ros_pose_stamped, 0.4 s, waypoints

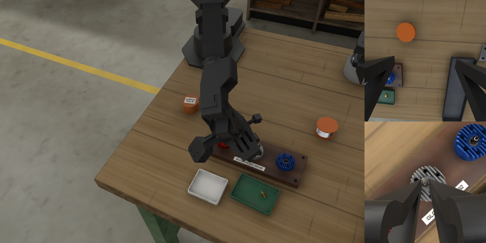R 420 -204 909, -36 30 -88, 64 77 0, 8. L 285 11 1069, -6 -3 -100, 1 100 -3, 66. Camera 853 -95 1557, -52 -36 -78, -46 88 -10
right_pose: {position: {x: 0.4198, y: -0.2036, z: 0.9092}, orientation: {x: -0.330, y: -0.913, z: -0.083, w: 0.226}}
right_gripper: {position: 0.0080}
left_pose: {position: {x: 0.2849, y: 0.0108, z: 1.0688}, orientation: {x: -0.005, y: -0.999, z: 0.017, w: 0.032}}
left_gripper: {position: 0.0660}

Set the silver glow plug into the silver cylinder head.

right_pose: {position: {x: 0.4214, y: -0.2015, z: 0.9029}, orientation: {x: -0.329, y: -0.902, z: -0.098, w: 0.263}}
right_gripper: {position: 0.0060}
left_pose: {position: {x: 0.2847, y: 0.0110, z: 1.0689}, orientation: {x: -0.005, y: -0.999, z: 0.017, w: 0.033}}
